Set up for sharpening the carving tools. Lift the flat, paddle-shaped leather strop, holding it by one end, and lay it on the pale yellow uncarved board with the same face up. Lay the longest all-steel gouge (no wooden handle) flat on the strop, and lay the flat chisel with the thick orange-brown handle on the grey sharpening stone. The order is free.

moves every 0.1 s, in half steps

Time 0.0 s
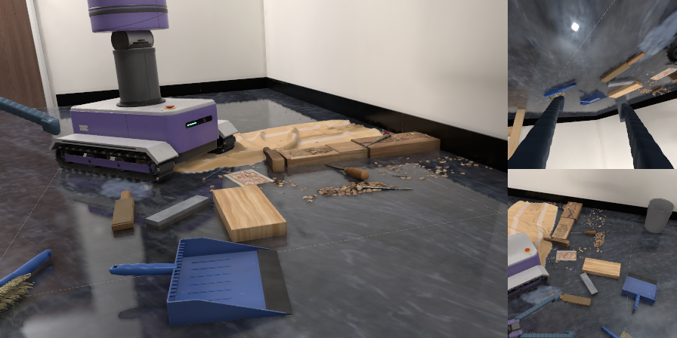C517 R344559523576545453561474575190e290409597

R500498500500500500497
R503500503497496503500
R507502508494488507492
R515506516491480510500
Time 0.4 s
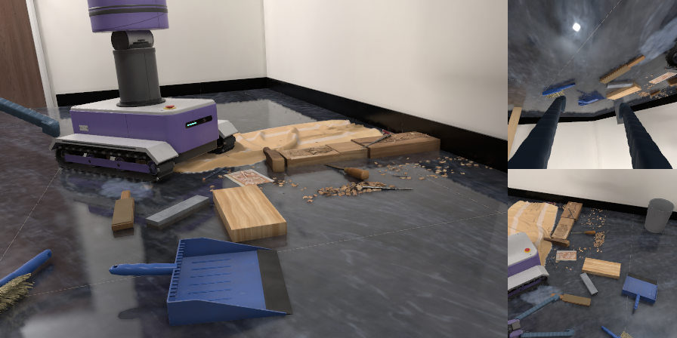C517 R345560524577546456557478579179e290409596

R522510521488472513490
R526514526484466515500
R532516530483462517489
R535518533482458520500
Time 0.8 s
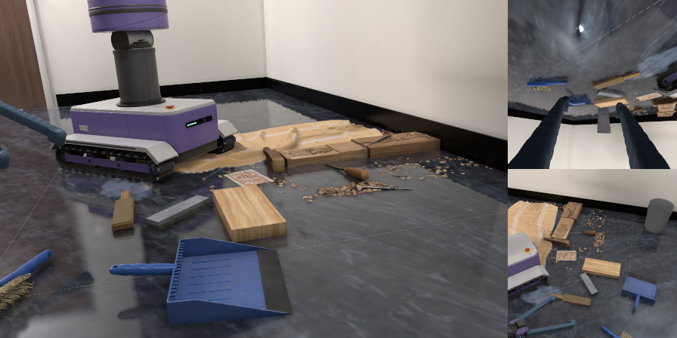C517 R352563530581551471537494593159e294410592

R533516534480454521490
R534518536482450520500
R534518536482448520489
R535518533483448522500
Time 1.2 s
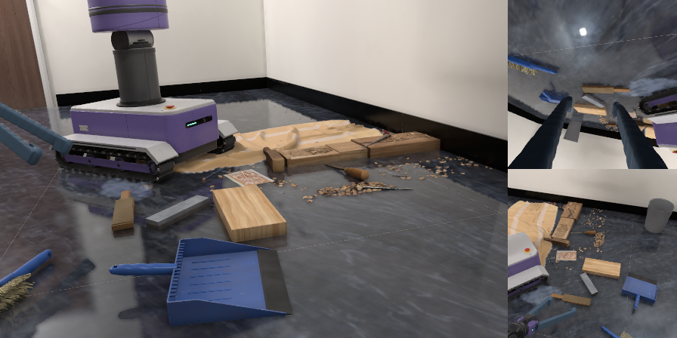C517 R359568538579560492501512599138e302406584

R533516534485450521490
R533516534487448520500
R533518534487446520489
R533518534487446522500
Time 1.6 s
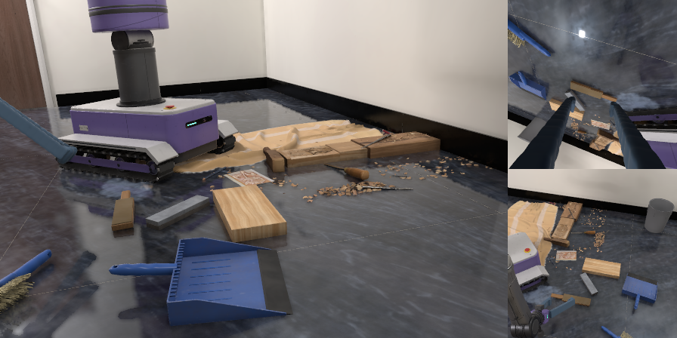C517 R366572545568572513461520590118e314398571

R533516534488446524490
R533516534489446526500
R533516534489444526489
R531516533487442527500
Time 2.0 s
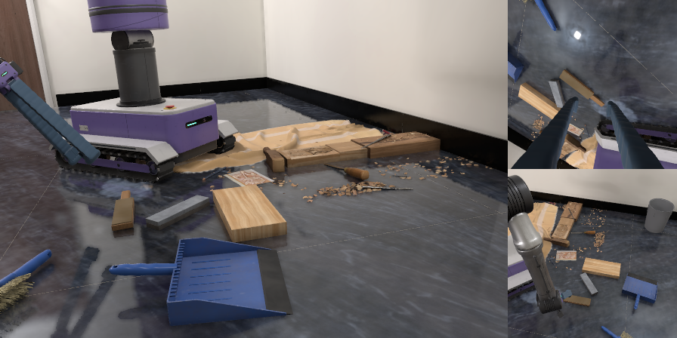C517 R373576552545585528426517565097e334386558

R531518533484438526490
R530516531482438525500
R527516530479438523489
R526514526477440518500
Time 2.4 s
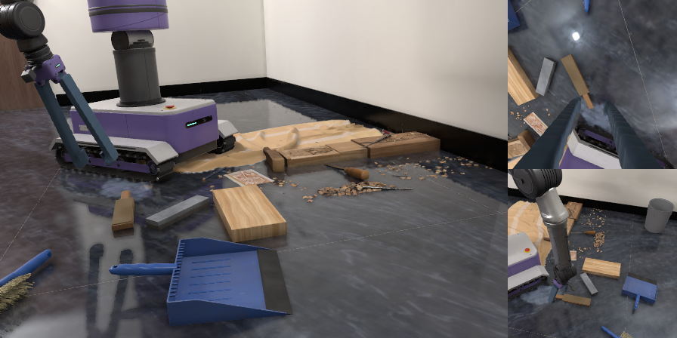C517 R379580559516595528403509523077e361375548

R523514521476444514490
R520514518477454512500
R519512516478464509490
R522520521481470506500
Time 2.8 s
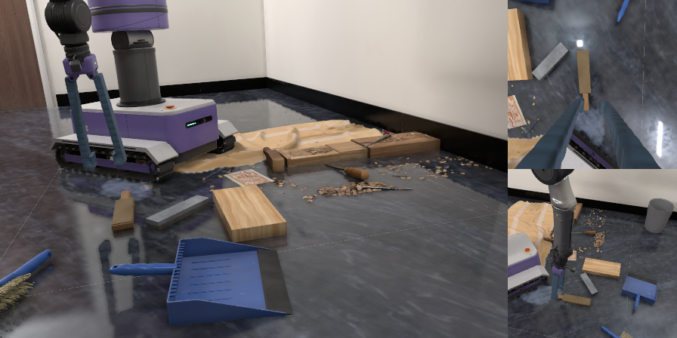C517 R383584563501599514401502489057e380371545

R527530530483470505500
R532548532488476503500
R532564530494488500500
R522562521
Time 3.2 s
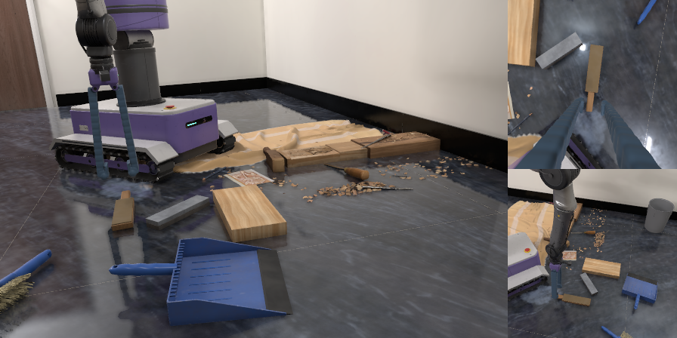C517 R390596570497600507403499476057e392381546

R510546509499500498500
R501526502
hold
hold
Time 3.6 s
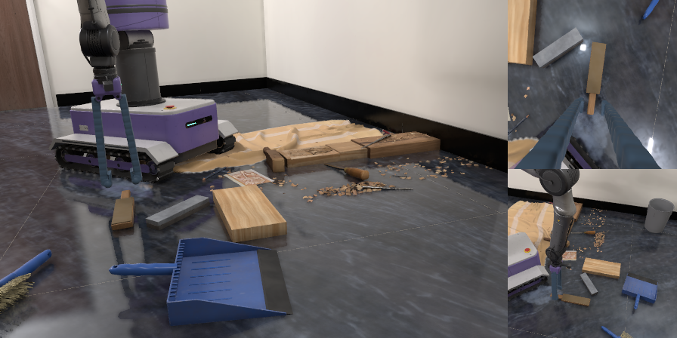C517 R390601570498600507403500476057e393388548

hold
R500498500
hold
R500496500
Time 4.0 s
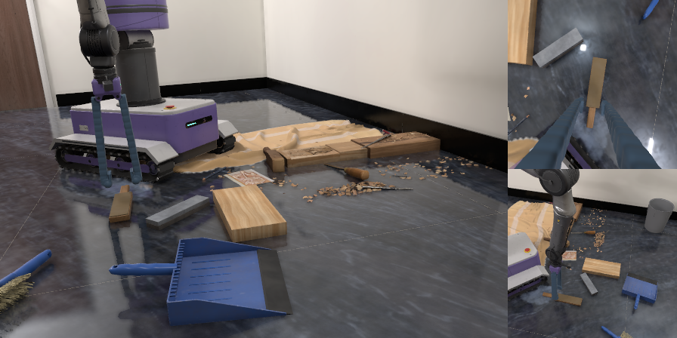C517 R390601570498600507403500476057e393388548

hold
hold
R499498503
R494502517
R489506537500502500500
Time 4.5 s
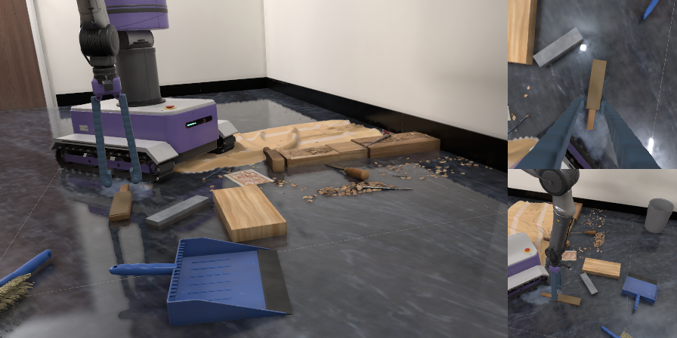C517 R390601571498600507403500476057e392388548

R482510557
R479514565500504500496
R483526554
R490536534
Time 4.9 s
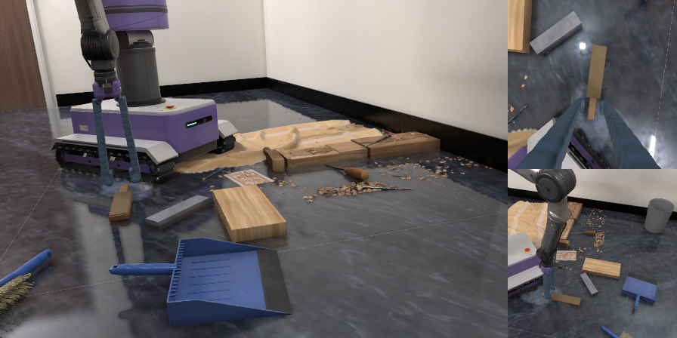C517 R386605583498600507402500478053e388394549

R495538515
R498534505500500500500
R500528500
R500524500
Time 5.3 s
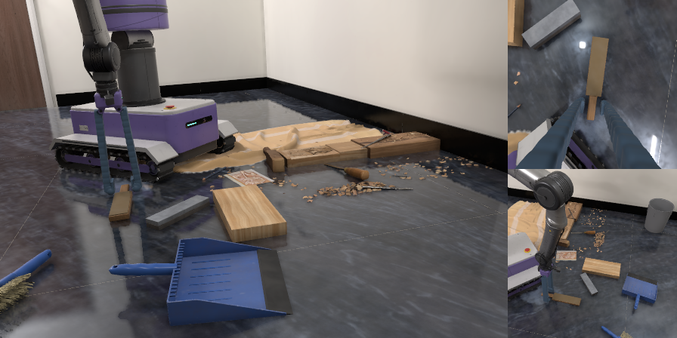C517 R385613585498600507402500478053e387402552

R500512500
R499506498500500500497
R499506498500500500500
hold
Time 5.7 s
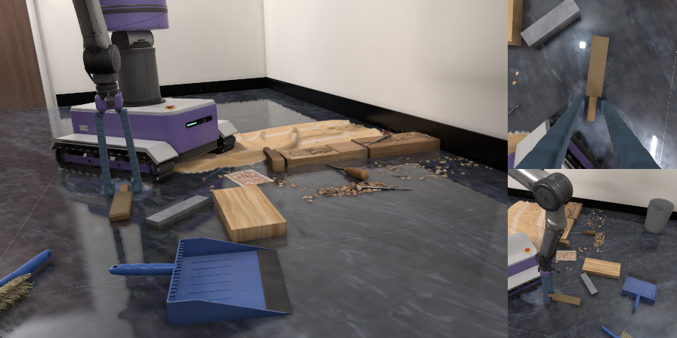C517 R385614585499600507402500478053e386403552

R499506498500500500496
R499506498500500500509
hold
hold
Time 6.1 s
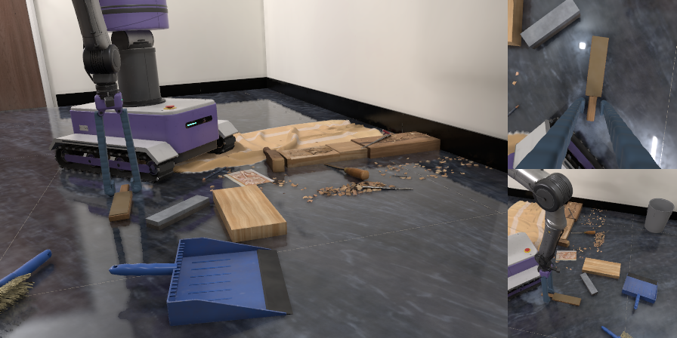C517 R385614585499600506402500478052e386403552

R502506499500500500490
R502506499500500500490
R500508500502500499490
R500508500503500501490
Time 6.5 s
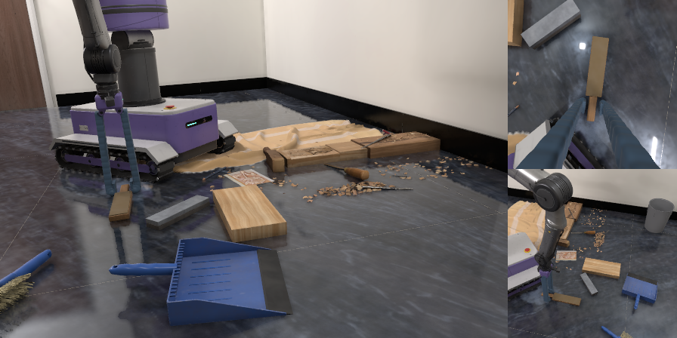C517 R385613585499600506402500478044e386403552

R500508500501500502490
R501508502500500500463
hold
hold
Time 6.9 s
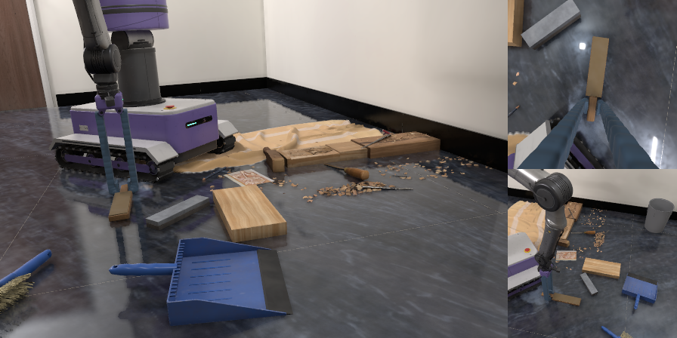C517 R386613585499600506402500478027e387403552

hold
hold
R498496501
R498476501
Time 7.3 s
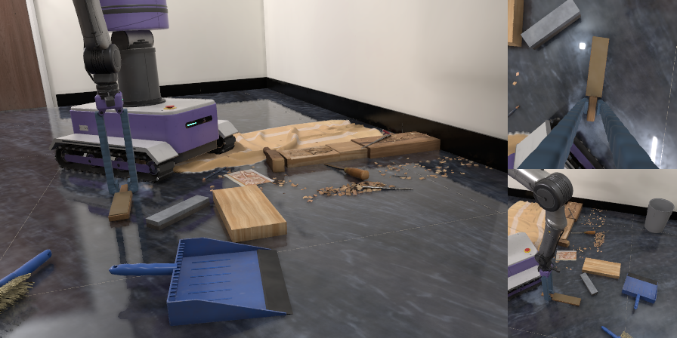C517 R386613585499600506402500478027e387403552

R498448501
R499424498
R500422500
R501440502
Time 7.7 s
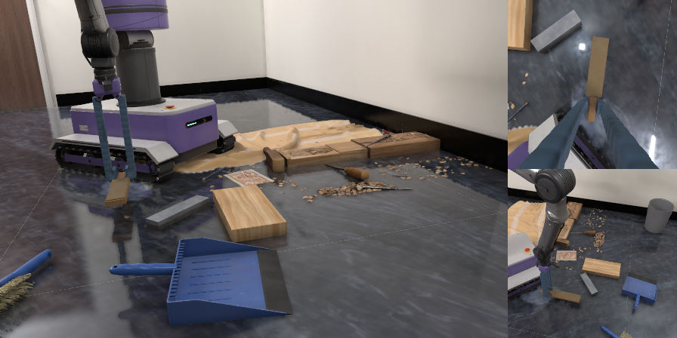C517 R385600585498600506402500478027e387391548

R501464502
R499484498
hold
hold
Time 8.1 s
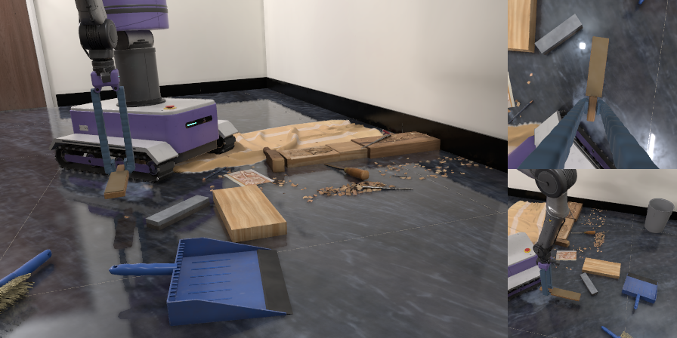C517 R385596585498600507402500478027e387386547

hold
R517496495
R538494487
R564492476501498502500
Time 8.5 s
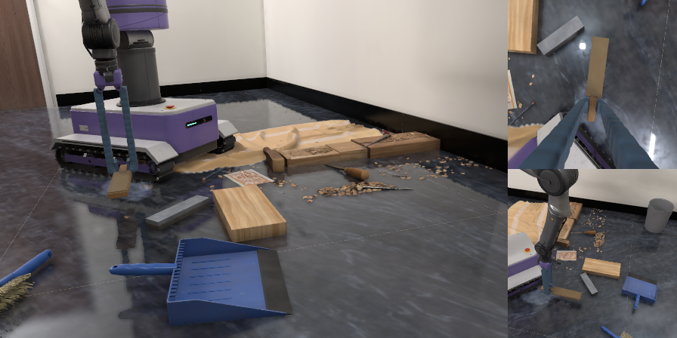C517 R389596584498600507402500478027e392386547

R584490468
R605488460498496501500
R619488454497496499500
R625488452
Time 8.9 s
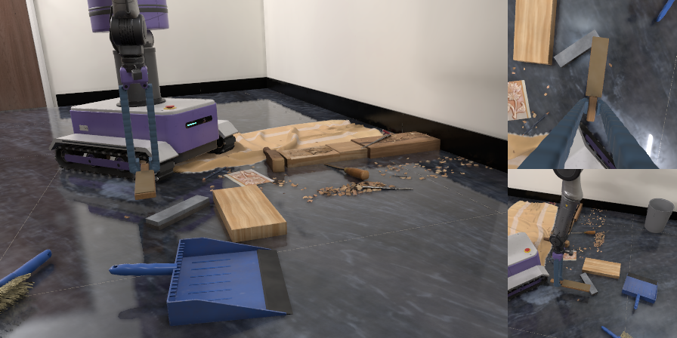C517 R411594576495600508403497476027e420382550

R624488450
R624486448
R619488448
R619488448
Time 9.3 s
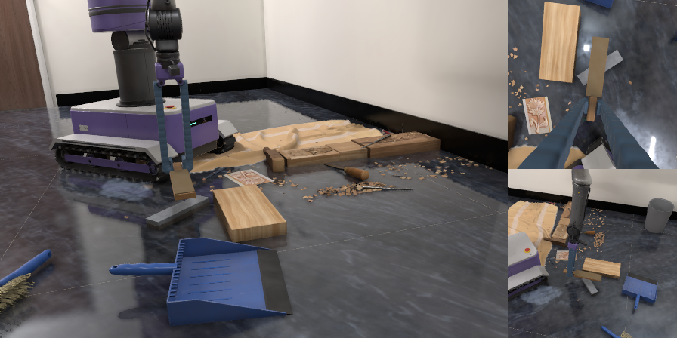C517 R439592567496600509403498476027e443378558

R618488446497500497500
R623490442497498497500
R628494448
R617502457495500493500
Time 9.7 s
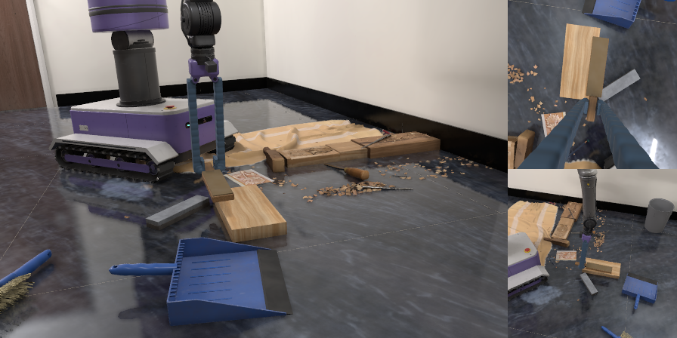C517 R464591556495599509403497475027e458379565

R598510465
R568524477
R540536486
R517548493
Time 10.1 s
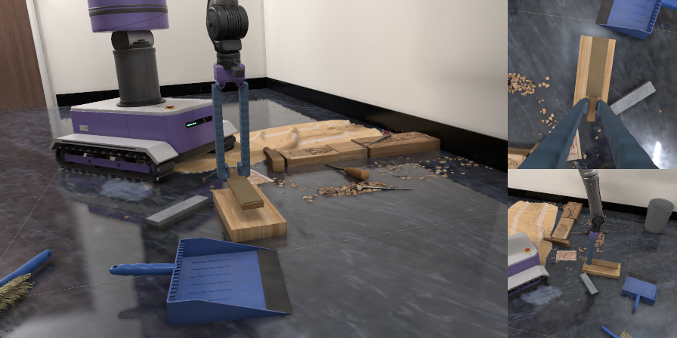C517 R480596550497600508403499475027e464388571

R504548499496500495500
R500538500
R498524501
R498510501
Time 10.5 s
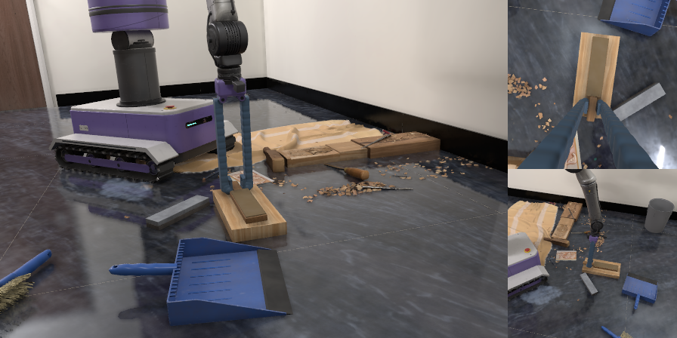C517 R481605550498600507403500475027e462397573

hold
hold
R498500501
R498498501502500499521
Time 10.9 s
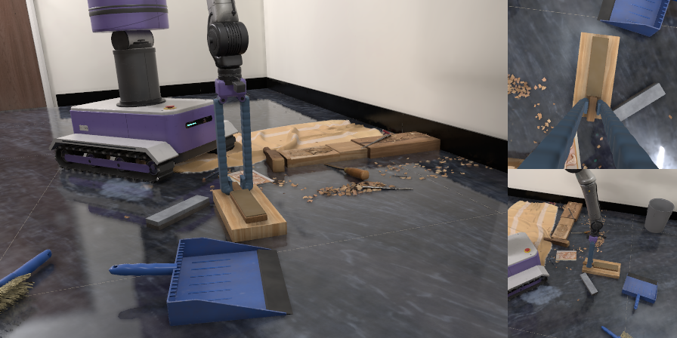C517 R481605550498600506403500475027e462397573

hold
hold
hold
R498494501
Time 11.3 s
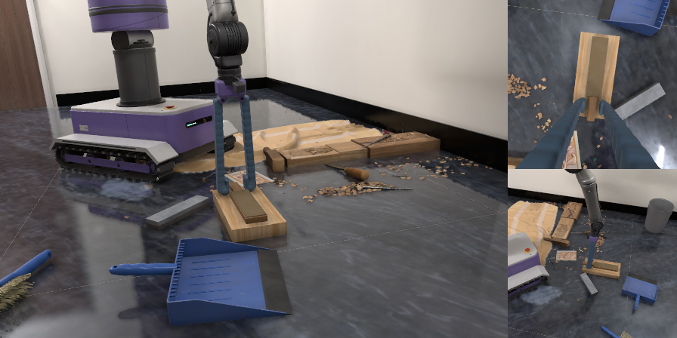C517 R481605550498600507403500475048e462397573

R501478502
R503460503
R513440512
R527430524
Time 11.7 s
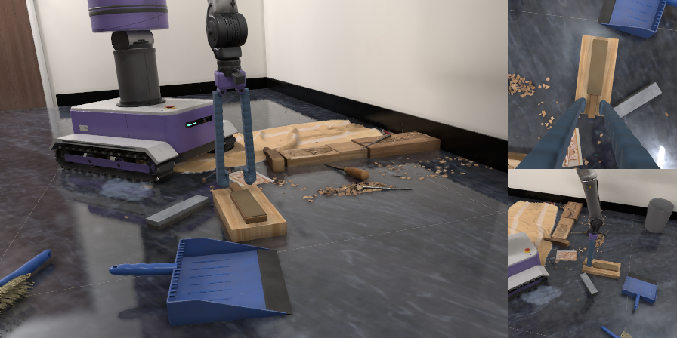C517 R482598551499600506403500475048e464389571

R544436540501500497500
R558452552501498497496
R555470551500494496500
R548482543498488494496
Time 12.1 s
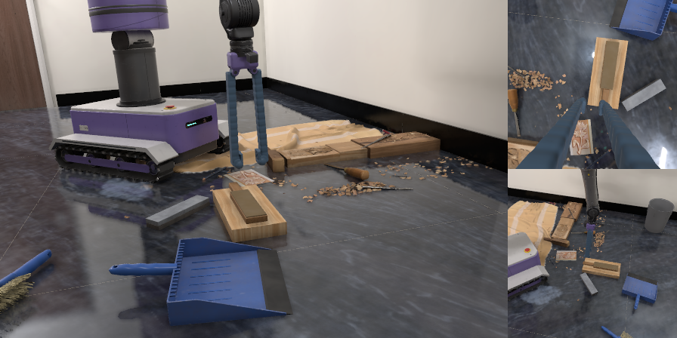C517 R492587561501600505404502473044e474377576

R554490549493478494500
R570494562490470496497
R585496578488464496500
R595496587488460496497
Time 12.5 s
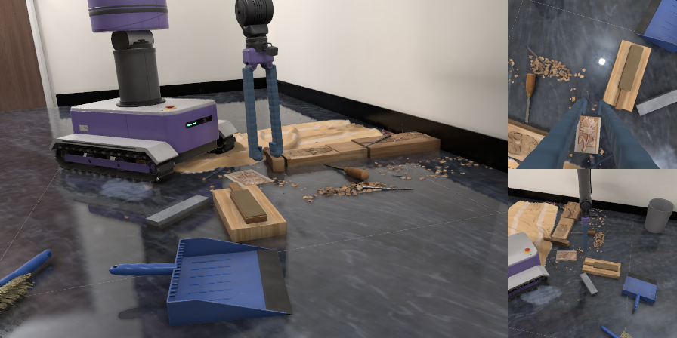C517 R507587574503600498411502454037e489374589

R603496590488454496500
R607498588488450496496
R611498589490452496500
R609498590490454496497
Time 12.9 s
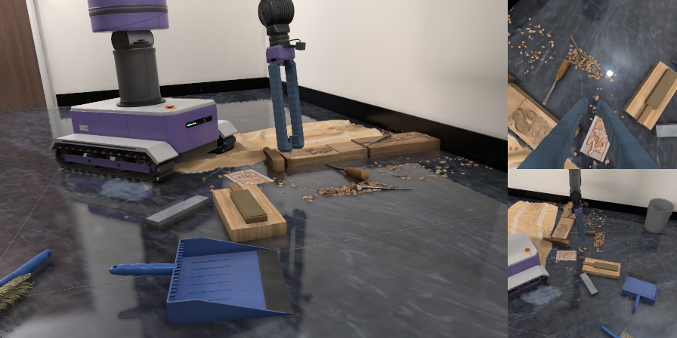C517 R527586594508599490433498426030e507374611

R609498588491458495500
R607498588493464494496
R605496589495464493500
R608496590495460493497
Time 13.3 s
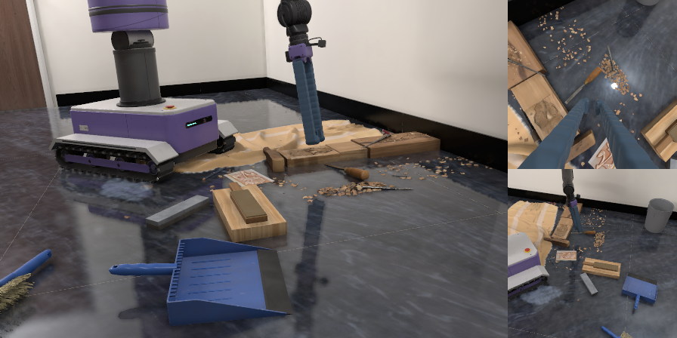C517 R549586613513598487457494410023e518375634

R608498590495458493500
R609498590495454493497
R608496592495450493500
R608496590495448493497
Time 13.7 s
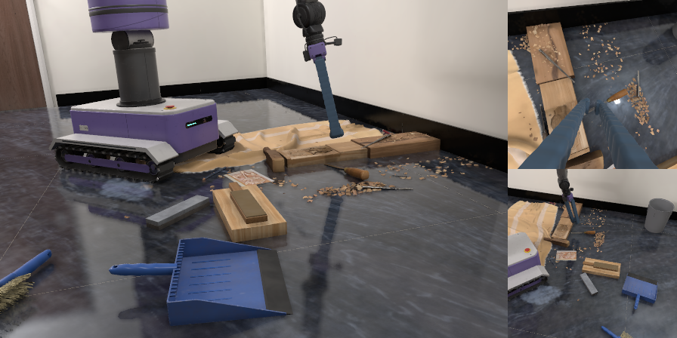C517 R571586633521597488489491401018e524378652

R609498590495452493500
R610498591498458494496
R612496591499462492500
R611496587501466491500
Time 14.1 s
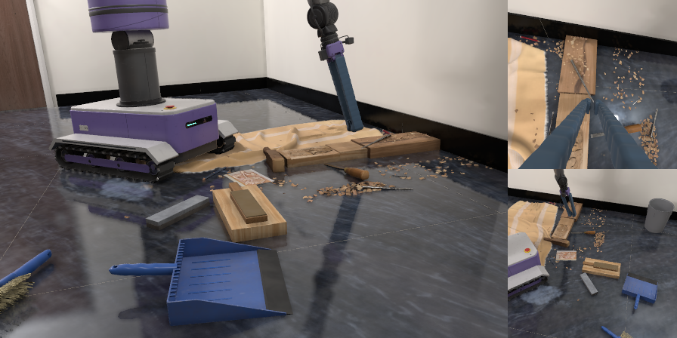C517 R592586653527596493520488403011e526383665

R583500561501476493500
R555500534502486495500
R541500522502492495500
R536500520502494495503
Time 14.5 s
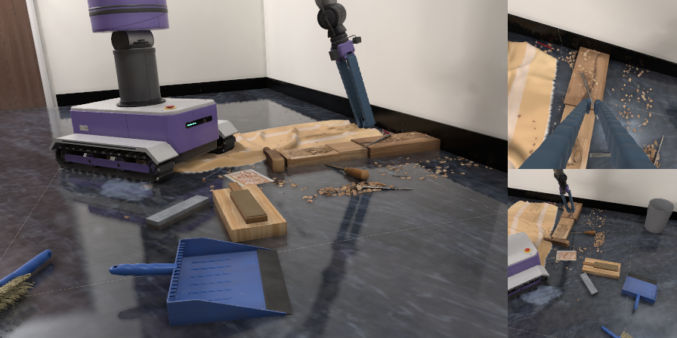C517 R603586662530595497532487406011e525387670

R529500518502494495503
R527498519502492495495
R527496519502492495500
R526496517502492495500
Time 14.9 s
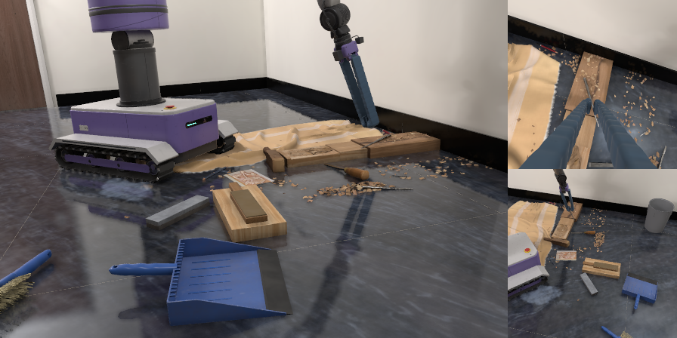C517 R608586666532595500537487408007e525389672

R525498518500492496500
R526498522500492494500
R539498532501486491500
R549496541503482490503
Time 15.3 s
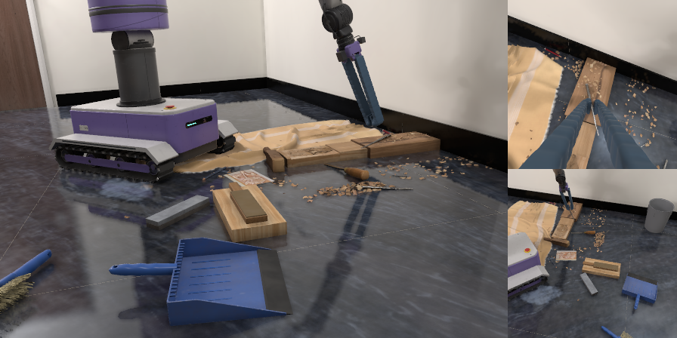C517 R614586671535594502543486411007e525392674

R553498546502480488493
R551498542501478487500
R547500537501478487500
R552504539500480485500
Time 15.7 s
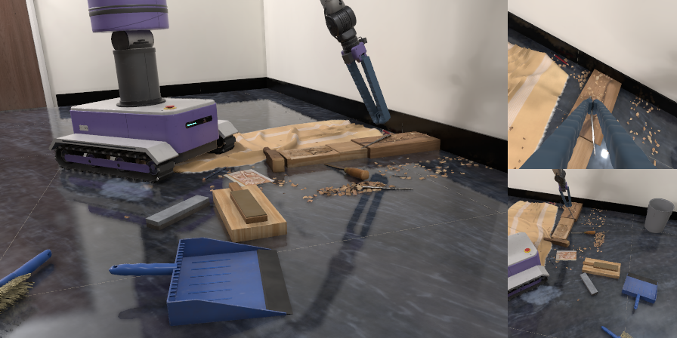C517 R623586681541591508555483418000e523398676

R567510553501482480500
R567518555500486478500
R553526541499492481500
R535526523498498486500
